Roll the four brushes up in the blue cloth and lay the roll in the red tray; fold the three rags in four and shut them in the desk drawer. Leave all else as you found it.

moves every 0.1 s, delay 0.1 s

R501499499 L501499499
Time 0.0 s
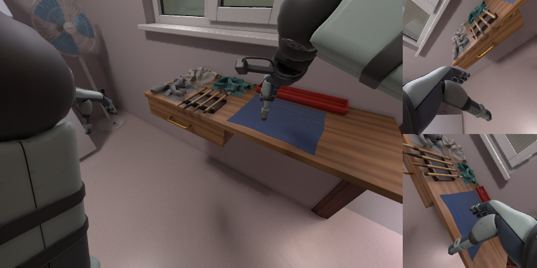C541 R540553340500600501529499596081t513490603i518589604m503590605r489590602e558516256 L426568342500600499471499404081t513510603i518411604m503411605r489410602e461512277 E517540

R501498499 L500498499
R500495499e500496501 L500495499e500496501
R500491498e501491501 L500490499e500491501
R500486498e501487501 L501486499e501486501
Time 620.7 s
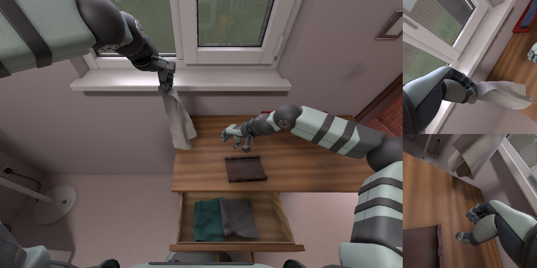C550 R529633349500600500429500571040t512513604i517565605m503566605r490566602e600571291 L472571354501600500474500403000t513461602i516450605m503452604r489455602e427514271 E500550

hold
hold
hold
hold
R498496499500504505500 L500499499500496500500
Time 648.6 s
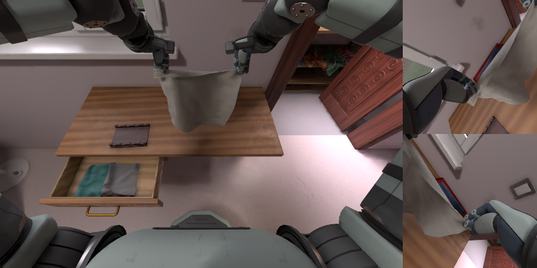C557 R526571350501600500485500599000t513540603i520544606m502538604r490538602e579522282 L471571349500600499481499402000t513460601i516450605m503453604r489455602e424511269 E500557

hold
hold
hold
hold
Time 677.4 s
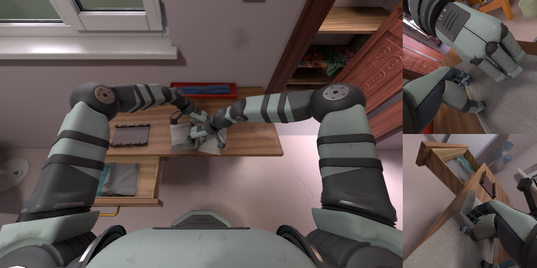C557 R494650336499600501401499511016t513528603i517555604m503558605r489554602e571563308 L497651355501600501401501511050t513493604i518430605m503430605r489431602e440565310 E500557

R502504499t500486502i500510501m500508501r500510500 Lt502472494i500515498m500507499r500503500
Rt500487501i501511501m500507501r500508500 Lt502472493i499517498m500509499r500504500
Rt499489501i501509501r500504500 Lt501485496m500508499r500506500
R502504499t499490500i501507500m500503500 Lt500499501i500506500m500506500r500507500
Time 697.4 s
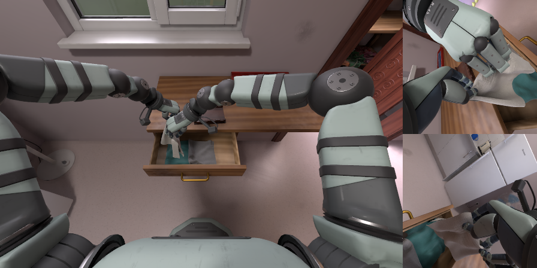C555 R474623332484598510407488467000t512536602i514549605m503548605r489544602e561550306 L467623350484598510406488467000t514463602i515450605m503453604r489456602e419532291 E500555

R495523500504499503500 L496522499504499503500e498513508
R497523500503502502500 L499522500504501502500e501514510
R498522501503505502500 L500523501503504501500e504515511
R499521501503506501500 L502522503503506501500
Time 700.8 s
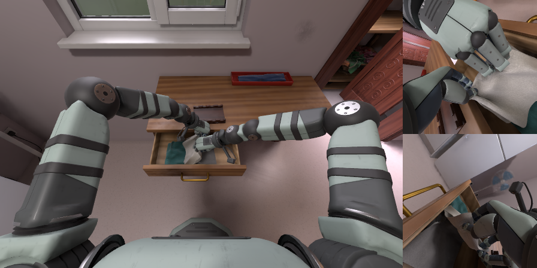C555 R499654334486597521401486497000t512536602i514549605m503548605r489544603e580567304 L499655354486597520401486497000t514463602i515450605m503453604r489456602e444556308 E500555

R516509500500501497500 L517509499501501497500
R516510499500501497500 L516510499501501497500
R515509499500501497500 L516509500500501496500
R514509499500501497500 L515509499500501497500
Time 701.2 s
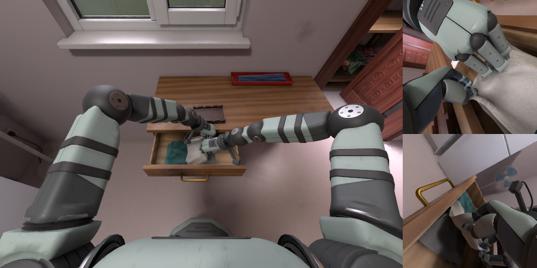C555 R506659334491597520400491499000t512536602i514549605m503548605r489544603e583569303 L506660354490597521400491499000t514463602i515450605m503453604r489456602e447562309 E500555

R514509499500501497500 L514509499500501497500e507518502
R514510499500501497500 L515510499e506519501
R514510499500501497500 L514510499500500497500e506519501
R513509499500500498500 L513509499501500497500
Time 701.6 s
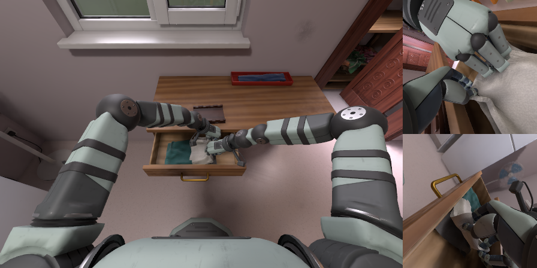C555 R512663335495598520400495500000t512536602i514549605m503548605r489544603e585570302 L512664354494598521400494500000t514463602i515450605m503453604r489456602e450568309 E500555

R513509498500500498500 L512510499501500497500
R512509498500500498500 L512510499
R511509499500500498500 L511509499500500498500
R510509499500500498500 L510508499
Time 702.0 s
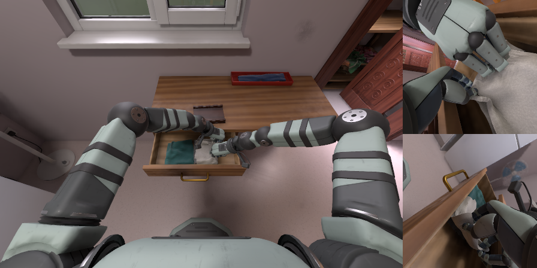C555 R517667334497598520400497501000t512536602i514549605m503548605r489544603e586571301 L517668354498598521400498500000t514463602i515450605m503453604r489456602e453574309 E500555

R510509499 L509508499
R509508499501500499500 L509508499500500499500
R507507499501500499500 L507507499
R504504499 L504504499
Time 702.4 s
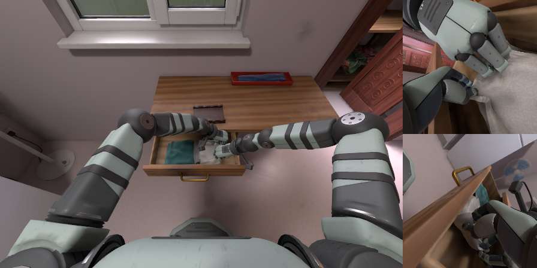C555 R521671334499598520400499500000t512536602i514549605m503548605r489544603e587573301 L522672354499598521400499500000t514463602i515450605m503453604r489456602e457579309 E500555

hold
hold
hold
R500501499 L500500499501500499500
R502503499 L501502499
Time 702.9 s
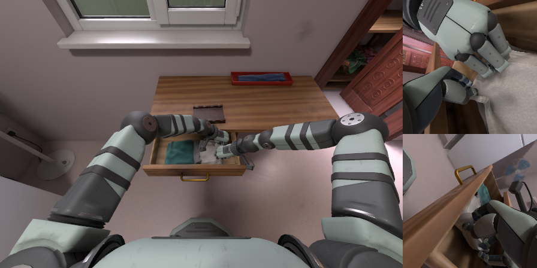C555 R523672335500598521400500500000t512536602i514549605m503548605r489544603e587573301 L523673354500598521400500500000t514463602i515450605m503453604r489456602e458581308 E500555

R503504498500500499500 L502504499
R502503498 L502503499
L501502499
hold
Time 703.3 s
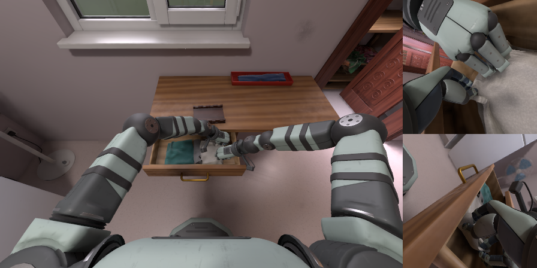C555 R524674334501598521400500500000t512536602i514549605m503548605r489544603e587574301 L524675354500598521400500500000t514463602i515450605m503453604r489456602e459582308 E500555

R500499499
hold
Lt502480490
Rt503515494i503488496m501494498r501500500 Lt501486494i502512496m501504499r500499500
R500499499t502502499i503495498m500499499r500504500 L500499499t499499500i502505499m501499501r500496500
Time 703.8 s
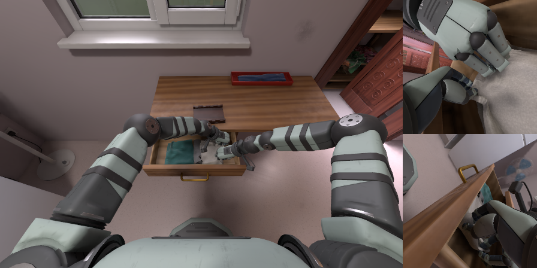C555 R524674334501598521400500500000t512536602i514549605m503548605r489544603e588574301 L524675354500598521400500500000t514463602i515450605m503453604r489456602e459583308 E500555

R501499499t500491502i502504500m500505500r500507499 L501499499t498510502i502497500m500495501r501492500
Rt499493502i501501500m500502500r500505499 Lt497508502i500499500m500497500r500495500
R501499500t499490502i501505501m500505501r500506500 L501499498t497512501i500495500m500495500r500494500
R501499500t500491500i500506500m500506500r500507500 Lt499509500i500494500m500494500r500494500
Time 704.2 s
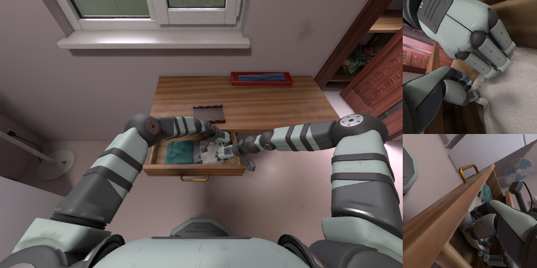C555 R525674334501598521400500500009t512529604i518551605m504551605r489550602e588574300 L525675354500598522400500500009t513471604i518449605m503449605r489449602e460583308 E500555

Rt500494500 L500499499t500506500
Lr500497500
hold
hold
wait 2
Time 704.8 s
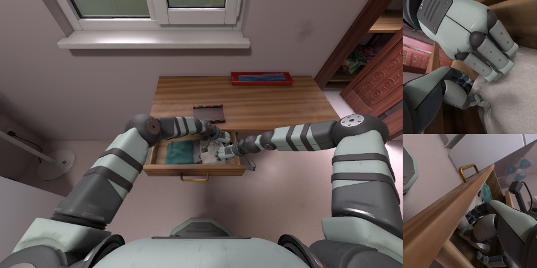C555 R525674334501598521400500500022t512522604i517556605m503556605r489557602e588574300 L525675354500598521400500500022t512478604i518443605m503443605r489443602e460583308 E500555

hold
R500495499 L500495499
R501490499 L501490499
R501487498 L501486499499500500500
R500485498500499501500 L500485498
R499482499 L500482498
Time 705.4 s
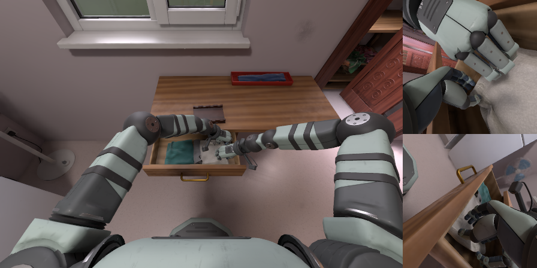C555 R525672334501598521400500500022t512522604i517556605m503556605r489557602e589572300 L526672354500598521400500500022t512478604i518443605m503443605r489443602e460580308 E500555

R498478499500500500500 L499479498
R497474499e504486496 L498474499
R497472499e506484494 L496471499
R497471498e503484495 L496471498
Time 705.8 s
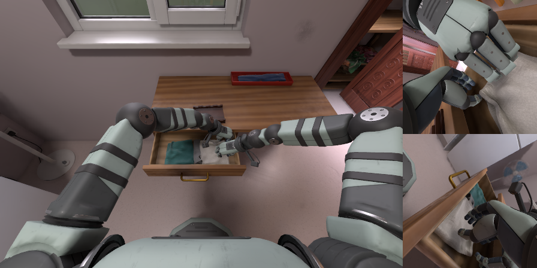C555 R525662334500598521400500500022t512522604i517556605m503556605r489557602e591566298 L526663354500598521400500500022t512478604i518443605m503443605r489443602e458573308 E500555

R497472498500501500500e504484494 L495472497500499500500
R499475499499505501500 L493474497499494499500
R503478498497510501500t500498500i500502500m500502500r500502500 L490477497497490498500t500502500i500498500m500498500r500497500
R509480498496513501500t500496500i500504500m500504500r500504500 L483478496496487498500t500504500i500496500m500496500r500496500
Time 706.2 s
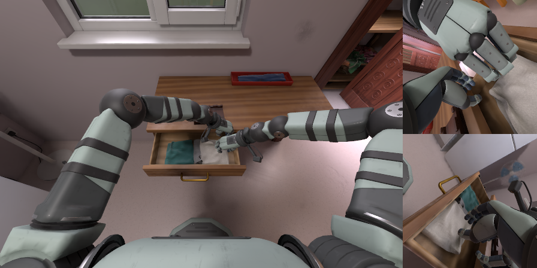C555 R524651334500598520400499503022t512522604i517556605m503556605r489557602e594559295 L524652353500598520400500497022t512478604i518443605m503443605r489443602e454562308 E500555

R515481498496514502500 L477479495496486498500
R520482498496514502500 L470480493496486498500e468483496
R525483497496514502500 L465480492496486498500
R529484497496514501500 L459482491496486498500
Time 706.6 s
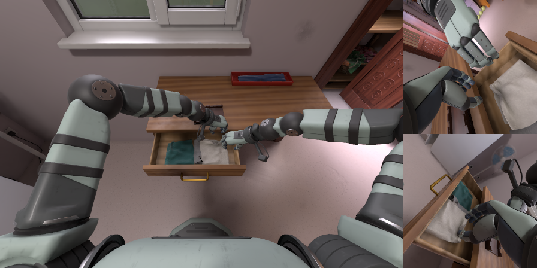C555 R531643333500599514403497523029t512518604i518560605m503560605r489561602e601555288 L515643351499599514403503477029t512482604i518440605m503440605r489439602e444554307 E500555

R533485498497514501500 L456483491497486498500
R537487497496514501500 L452484490497486498500
R537489497496514502500 L452486490496486498500
R523494497498508501500 L470492492497491499500
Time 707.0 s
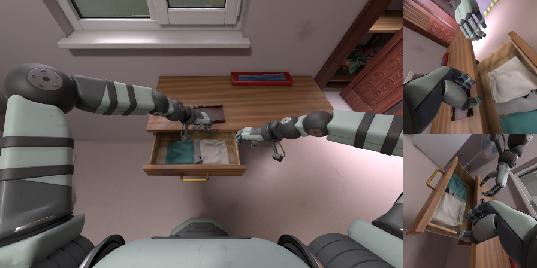C555 R545636332500600509410496543029t512518604i518560605m503560605r489561602e610554276 L497635347500600509410504457030t512482604i518439605m503439605r489439602e427545302 E500555

R508498499 L489497496
L498500500500500500500
hold
hold
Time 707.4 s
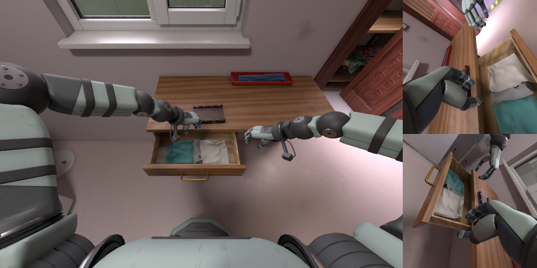C555 R551635332500600507413496549029t512518604i518560605m503560605r489561602e614555271 L489633346500600507414504450030t512482604i518439605m503439605r489439602e420543299 E500555

hold
R499498498500501500500
hold
R499499499500500500500 L500499499
